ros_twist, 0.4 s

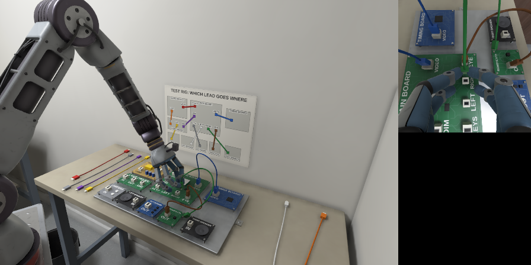R 802 19 64, 20 -53 -82, -92 -40 3, 6, tips 18 -10 145, 18 12 145, -18 25 147, -18 -24 147. Base. Camera 435 -581 531, 57 74 -35, 80 -60 3

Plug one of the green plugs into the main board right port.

twist: {linear: {x: -0.013, y: 0.020, z: -0.010}, angular: {x: 0.15, y: 0.07, z: 0.00}}
gripper: {position: 0.000}
thumb: {thumb_x: 0.000, thumb_y: 0.000, thumb_z: 0.000}
index: {index_x: 0.000, index_y: 0.000, index_z: 0.000}
middle: {middle_x: 0.000, middle_y: 0.000, middle_z: 0.000}
ring: {ring_x: 0.000, ring_y: 0.000, ring_z: 0.000}
cmd_vel: {linear: {x: 0.000, y: 0.000}, angular: {z: 0.000}}
